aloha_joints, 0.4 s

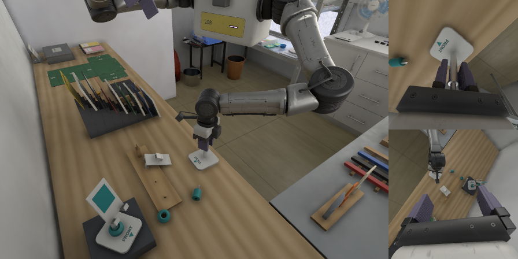R joints 83 27 -54 105 -85 80 -42, 496 -7 503, 12 67 -73, 84 32 44, 94. L joints 60 43 -87 107 -117 79 -19, 453 187 80, 1 0 -100, -100 -9 -1, 25. Torso joints 413. Camera 917 478 609, -61 -46 -65, -60 80 1
[1.050, 0.747, -1.527, 1.867, -2.040, 1.386, -0.325, 0.27, 1.453, 0.468, -0.943, 1.838, -1.492, 1.402, -0.729, 1.00, 0.413]

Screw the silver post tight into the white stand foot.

[0.960, 0.740, -1.409, 1.864, -2.078, 1.449, 0.520, 0.27, 1.452, 0.468, -0.943, 1.840, -1.493, 1.401, -0.729, 1.00, 0.414]
